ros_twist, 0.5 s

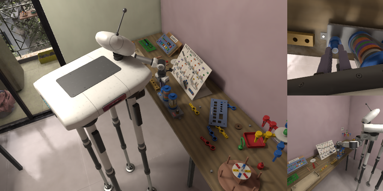R 577 105 101, 2 0 -100, 3 -100 0, 15. Base. Camera -323 -890 1334, 41 58 -70, 76 -65 -10

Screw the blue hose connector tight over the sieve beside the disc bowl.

twist: {linear: {x: 0.002, y: -0.006, z: -0.001}, angular: {x: 0.00, y: 0.00, z: 0.00}}
gripper: {position: 0.008}
cmd_vel: {linear: {x: 0.000, y: 0.000}, angular: {z: 0.000}}
